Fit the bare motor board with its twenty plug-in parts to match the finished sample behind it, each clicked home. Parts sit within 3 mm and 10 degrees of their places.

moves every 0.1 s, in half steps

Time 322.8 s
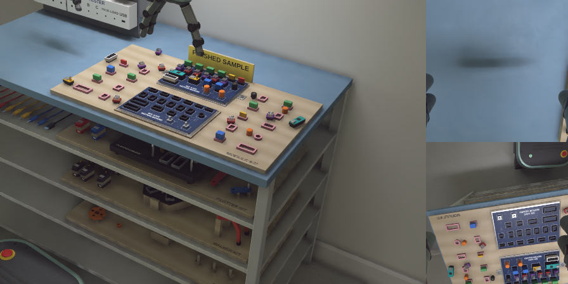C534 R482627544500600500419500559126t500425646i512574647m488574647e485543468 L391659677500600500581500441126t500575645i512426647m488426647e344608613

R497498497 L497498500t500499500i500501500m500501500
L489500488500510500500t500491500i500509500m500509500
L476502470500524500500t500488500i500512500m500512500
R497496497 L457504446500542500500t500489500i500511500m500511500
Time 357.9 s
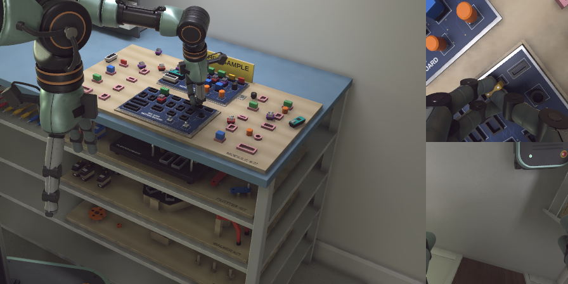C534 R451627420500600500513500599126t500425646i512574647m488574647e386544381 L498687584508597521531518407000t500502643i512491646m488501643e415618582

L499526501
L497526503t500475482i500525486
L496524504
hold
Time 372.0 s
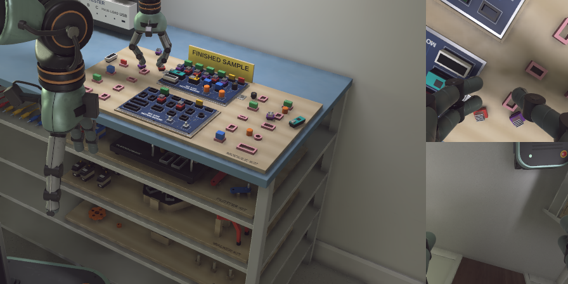C534 R451627420500600500513500599126t500425646i512574647m488574647e386544381 L463680628503600501400503494030t500524645i512477646m488477646e395582645

L461508583497414503500
L467512570499428504500
L477514549500450503500
L486518528500472500500
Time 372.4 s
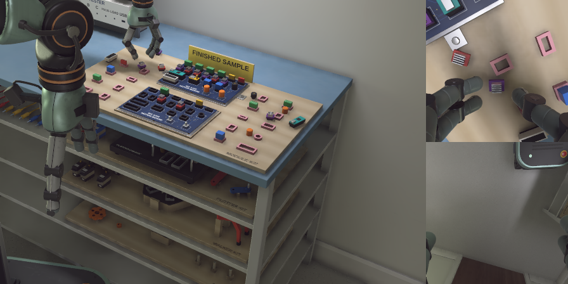C534 R451627420500600500513500599126t500425646i512574647m488574647e386544381 L456683642500600500416500446030t500524645i512477646m488477646e397572651

L495518509
L497512500
hold
hold
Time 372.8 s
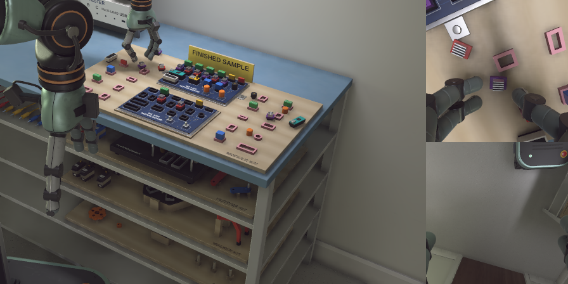C534 R451627420500600500513500599126t500425646i512574647m488574647e386544381 L455685643501600500418500443030t500524645i512477646m488477646e395575649

L499500499
hold
hold
L498500496
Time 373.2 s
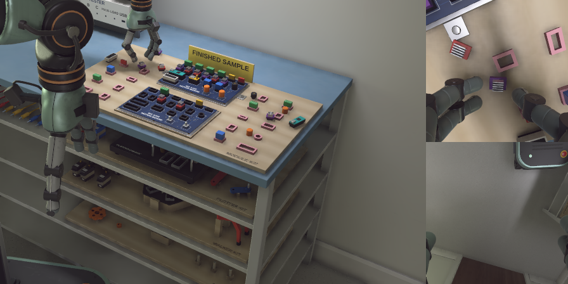C534 R451627420500600500513500599126t500425646i512574647m488574647e386544381 L455685643500600500418500443030t500524645i512477646m488477646e395575649

L498504496
L498510496
L499518499
L499524501
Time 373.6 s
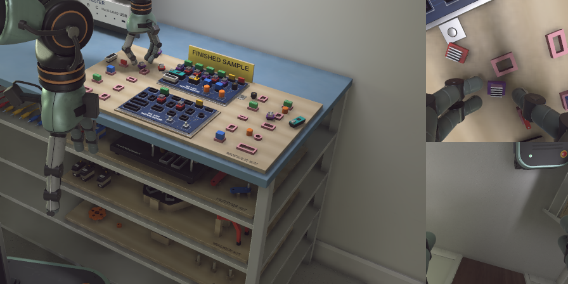C534 R451627420500600500513500599126t500425646i512574647m488574647e386544381 L455688642500600500418500443030t500524645i512477646m488477646e394578647

L499522501
L497518500
L499510499
hold
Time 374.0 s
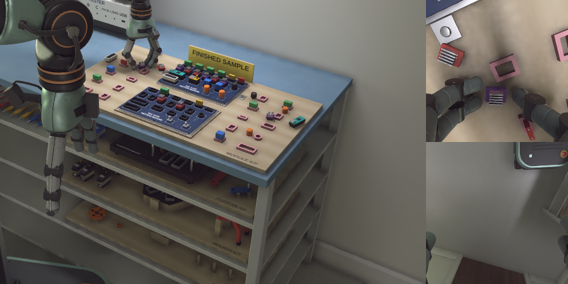C534 R451627420500600500513500599126t500425646i512574647m488574647e386544381 L455692642500600500418500443030t500524645i512477646m488477646e393583644

L500500500500500500500
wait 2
Lt500495500i500504500m500504500
hold
Lt500495500i500504500m500504500
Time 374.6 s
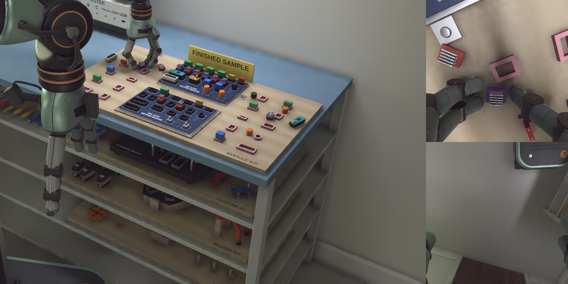C534 R451627420500600500513500599126t500425646i512574647m488574647e386544381 L455692642500600500418500443025t500521645i512480646m488479646e393583644

Lt500496500i500504500m500504500
Lt500489496i500508498m500508498
L499498501500498500500t500478490i500516494m500516494
L499494501t500477489i500518493m500518493
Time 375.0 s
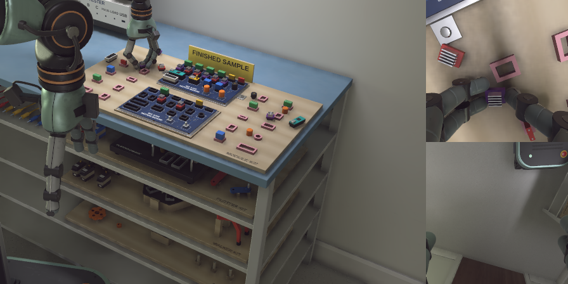C534 R451627420500600500513500599126t500425646i512574647m488574647e386544381 L456692642500600500418500442012t500514644i512487645m488483646e393583644

L497484500500500500500t500487495i500509497m500515495
L497468500t500496499i500496502m500511497
L500454497t500500501i500490504m500508498
L507452480500496500500t500501501i500490504m500507498
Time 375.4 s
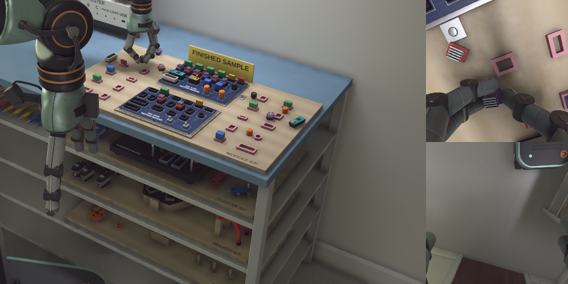C534 R451627420500600500513500599126t500425646i512574647m488574647e386544381 L456686642500600500418500442010t500513644i512491644m488481647e395576648

L517464457500492500500t500502501m500506498
L530474428500484500500t500502500i500498500m500504498
L540482404500480500500t500501500m500503499
L546490388501476499500
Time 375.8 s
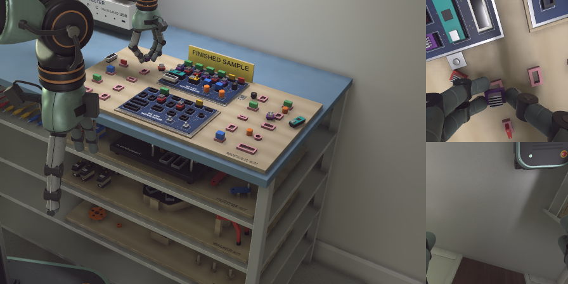C534 R451627420500600500513500599126t500425646i512574647m488574647e386544381 L461680629500600500424500435016t500517645i512485646m488483646e395581646

L550494378501474499500t500498499m500503499
L550496378500474500500t500495499i500502500m500505499
L550498378500474500500t500494498
L550502381501474499500i500503499m500506498
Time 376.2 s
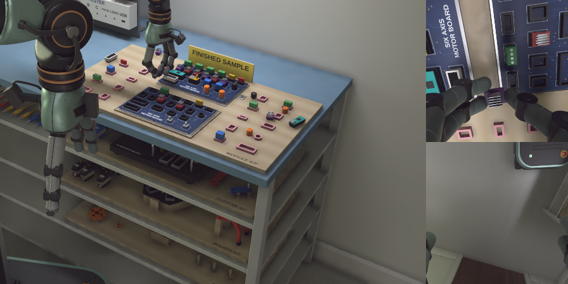C534 R451627420500600500513500599126t500425646i512574647m488574647e386544381 L472680605501600500437501422014t500516645i512486645m488483646e396605622

L545506390501476499500t500496499i500502500m500506498
L534508415500482500500t500498500i500500501m500505499
L522512442500488500500t500499500i500499501m500504499
L510518471t500499500i500498500m500503499
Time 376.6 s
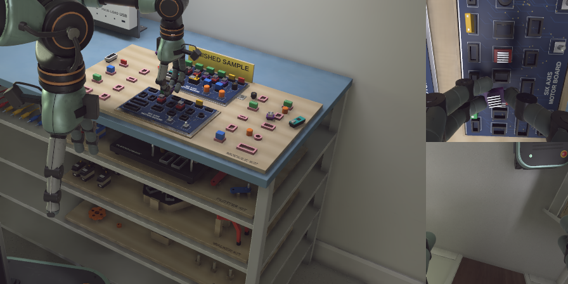C534 R451627420500600500513500599126t500425646i512574647m488574647e386544381 L480681586501600501449501414014t500516645i512487646m488483647e402615599

L502526491t500499500i500498500
L499522501499498499500t500500499m500502499
L499516504
hold
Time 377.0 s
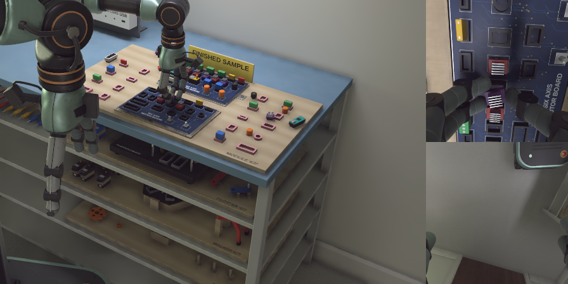C534 R451627420500600500513500599126t500425646i512574647m488574647e386544381 L481686585501600501450501413016t500517645i512486646m488483646e402616596

L499502501t500499500
Lt500496499i500501500m500504499
Lt500494498i500503499m500506498
L499500501500502500500
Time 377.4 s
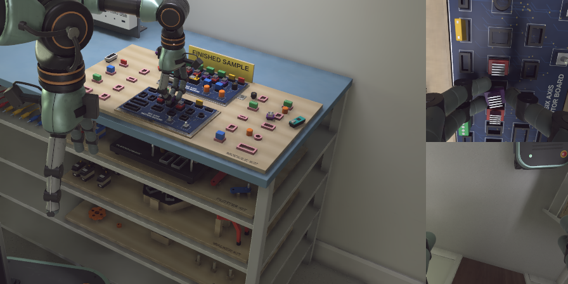C534 R451627420500600500513500599126t500425646i512574647m488574647e386544381 L481686585501600501450501413014t500516645i512486646m488483646e402616596

L499500501500508500500t500497499i500501500m500504499
L499500501499516501500t500498500
L500502500499520501500t500499500i500499500m500503499
L500502500497520500500i500498500
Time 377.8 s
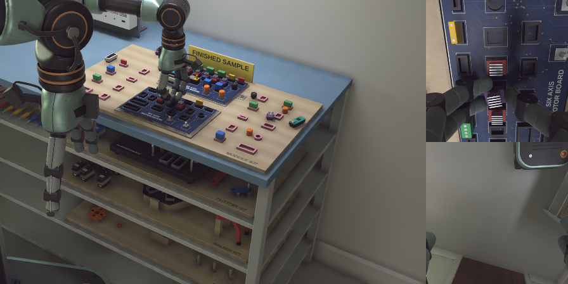C534 R451627420500600500513500599126t500425646i512574647m488574647e386544381 L481686585500600500442501418014t500516645i512487646m488483646e403616596

L497502500497520500500t500499500
L496502502499520501500i500498501m500502500
L495506503499514501500t500499500
L495508503t500499500
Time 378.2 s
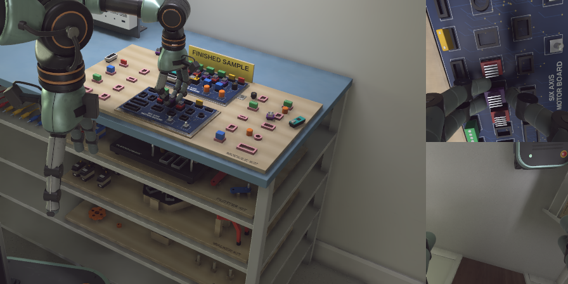C534 R451627420500600500513500599126t500425646i512574647m488574647e386544381 L481687585500600499432499426015t500517645i512486646m488483647e403616597

L496510502
L500506500
Lm500501499
Li500499500
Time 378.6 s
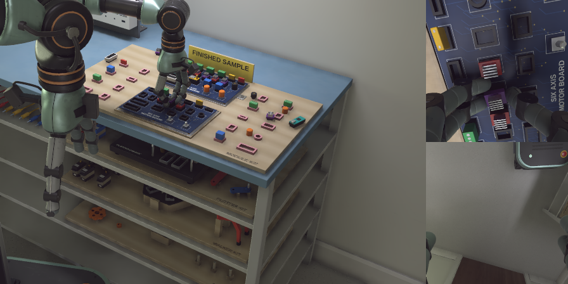C534 R451627420500600500513500599126t500425646i512574647m488574647e386544381 L480688585499600499432499427016t500517646i512486646m488483647e403616596

hold
Lm500501500
hold
L499498501t500499500
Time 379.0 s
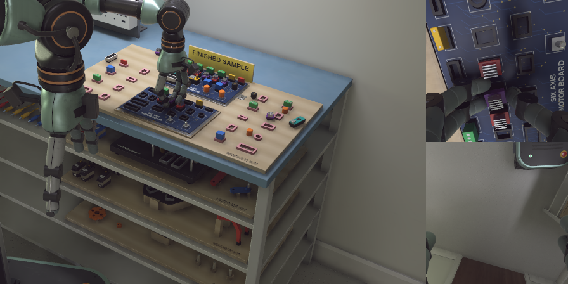C534 R451627420500600500513500599126t500425646i512574647m488574647e386544381 L480688585500600499432499427016t500517646i512485646m488483647e403616596

L499496501
L499496501499504501500
L499498501496508502500
L499500501
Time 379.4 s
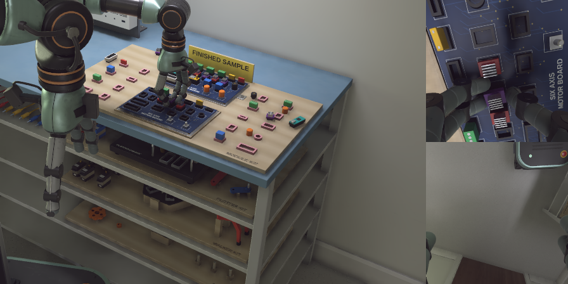C534 R451627420500600500513500599126t500425646i512574647m488574647e386544381 L480688585499600498430497428016t500517646i512485646m488483647e404616597

L499502501
L500504500t500499499
L500506500
hold
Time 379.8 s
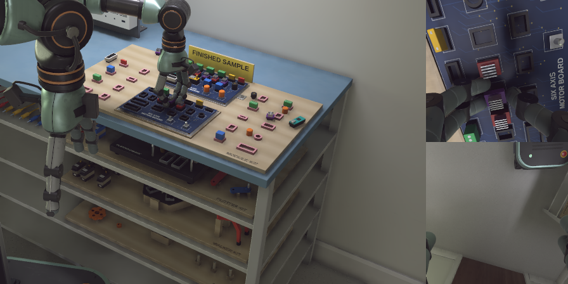C534 R451627420500600500513500599126t500425646i512574647m488574647e386544381 L480689585499600497430497429016t500517646i512485646m488483647e404616597

hold
Lt500499500
L499504501t500499500m500501500
Lt500501500i500499500m500499500
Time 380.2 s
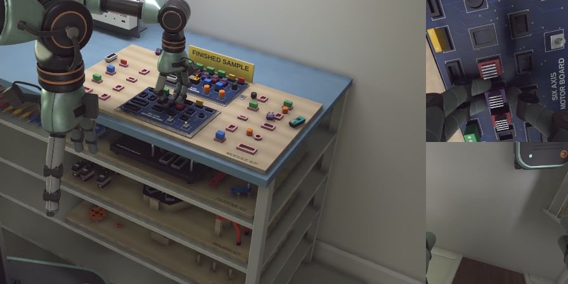C534 R451627420500600500513500599126t500425646i512574647m488574647e386544381 L481689585499600497430497429016t500518646i512486645m488483647e404616597

L499500501t500502500i500497500m500497500
L497484500t500504500i500495500m500495500
L500466503501502499500t500504500
L508462510511500491500i500496500
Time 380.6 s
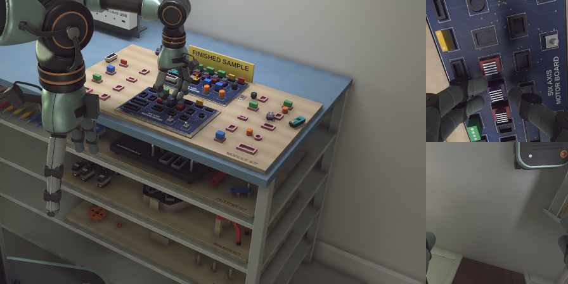C534 R451627420500600500513500599126t500425646i512574647m488574647e386544381 L481685585500600498429499429024t500522646i512482645m488479647e403616598

L512472519519498485500i500498501
L515486522516498485500i500498501
L515496519509500490500i500498501
L509506514504500496500
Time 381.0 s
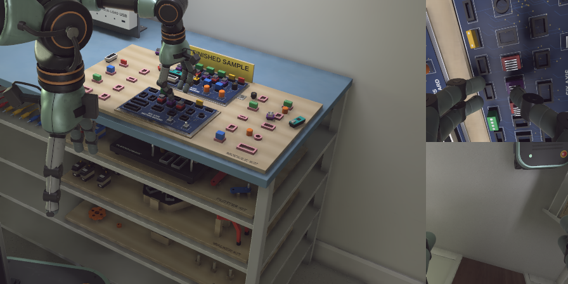C534 R451627420500600500513500599126t500425646i512574647m488574647e386544381 L484682589509599508430512429026t500522646i512480646m488478647e401616597

L503512505
L499520501
L494528500
L496528502
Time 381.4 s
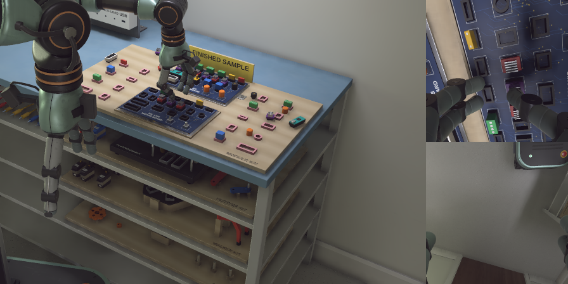C534 R450627419500600500513500599126t500425646i512574647m488574647e386544381 L484684589509599508430511429022t500518643i512479646m488478647e402616596

Lt500505502
Lt500507503
Lt500509504
L502518507t500504504i500503500m500504500
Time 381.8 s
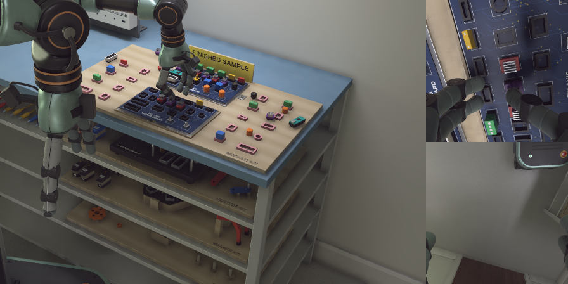C534 R450627420500600500513500599126t500425646i512574647m488574647e386544381 L484684589508599507430511429022t500518642i512479646m488478647e402616596

L500504503t500503502m500503499
L497488503500502500500t500492499i500510497m500510497
L495484509500516500500t500481492i500518493m500518493
L492482517500534500500t500479491i500518493m500518493
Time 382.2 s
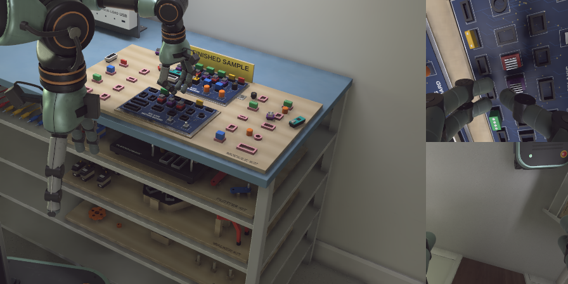C534 R452627420500600500513500599126t500425646i512574647m488574647e387544381 L484682590508599507425511434000t500507640i512492642m488491642e401616598

L487486529500558500500t500508504i500494503m500494503
L488488540499576501500
L488492546499588501500
L489496552499594501500
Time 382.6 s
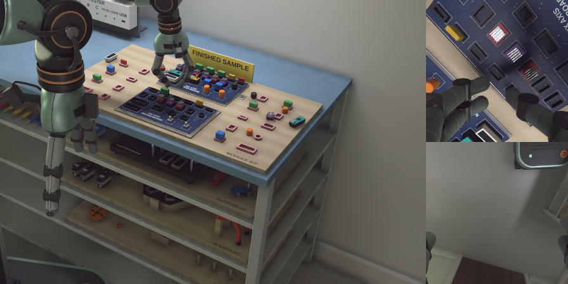C534 R451627420500600500513500599126t500425646i512574647m488574647e387544381 L481680597510600502402510482018t500518645i512484646m488483646e399612609

L489498552500600503500
L489496552500600503500
L487496550500598503500i500499500
L486496552500600503500
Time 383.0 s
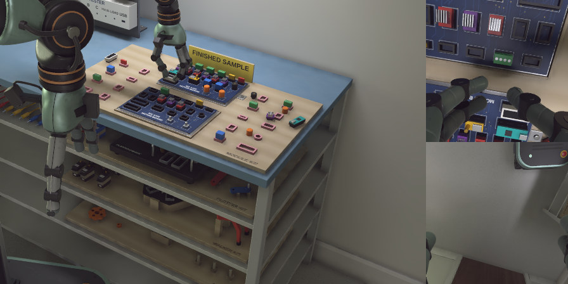C534 R451627420500600500513500599126t500425646i512574647m488574647e386544381 L479680607506600496413508549020t500519646i512482647m488482647e399604624

L487498550503600503500
L488498549503600503500
L488500549501598501500
L487500550501598501500
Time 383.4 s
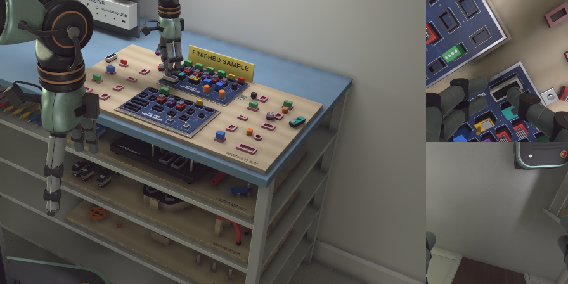C534 R451627420500600500513500599126t500425646i512574647m488574647e386544381 L477680617502600495466506594020t500519646i512482647m488482647e401597632

L486500549503598500500
L487500547504598498500
L487500547504600498500
L486502549504600498500
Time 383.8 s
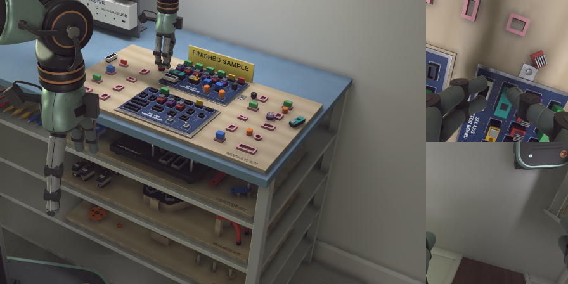C534 R451627420500600500513500599126t500425646i512574647m488574647e386544381 L474680627499600497534503594020t500519646i512482647m488482647e402592638

L488502549503598497500
L488504549501598499500
L488504546501594499500
L488506543503586497500
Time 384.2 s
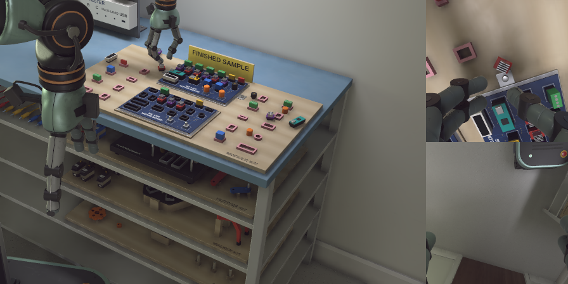C534 R451627420500600500513500599126t500425646i512574647m488574647e386544381 L472681637499600499585501553020t500519646i512482647m488482647e402587642

L488510535503572497500
L491512525501550499500
L495516512501526499500
L499518504500510500500
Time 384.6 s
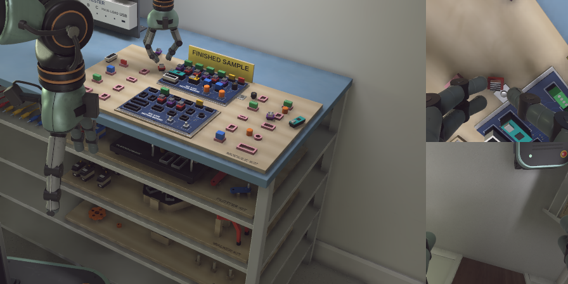C534 R451627420500600500513500599126t500425646i512574647m488574647e386544381 L471684641500600500597500524020t500519646i512482647m488482647e402586643

L499512499
hold
hold
hold
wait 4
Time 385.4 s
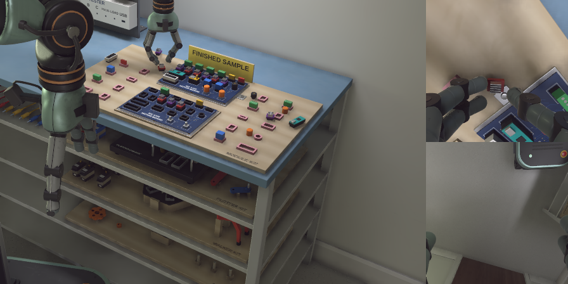C534 R451627420500600500513500599126t500425646i512574647m488574647e386544381 L471685641500600500597500524020t500519646i512482647m488482647e402588642

L499504499
L497510497
L497514497
L497514500
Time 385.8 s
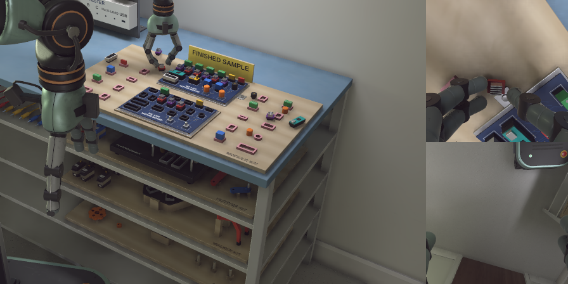C534 R451627420500600500513500599126t500425646i512574647m488574647e386544381 L471688641500600500597500524020t500519646i512482647m488482647e402590640

L499512501
L499508501
hold
L497500500
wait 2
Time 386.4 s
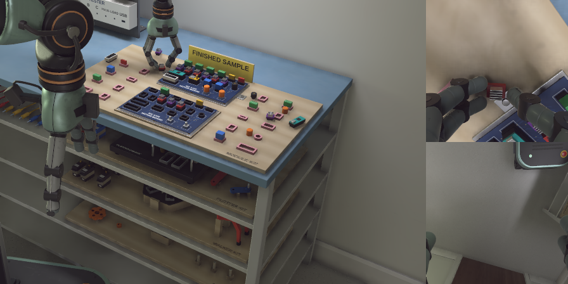C534 R451627420500600500513500599126t500425646i512574647m488574647e386544381 L471689641500600500597500524020t500519646i512482647m488482647e402591639

Lt500495500i500505500m500505500
L497500500500502500500
Lt500495500i500505500m500505500
Lt500497499i500503499m500503499
L499498499500498497500t500495497i500504498m500504498
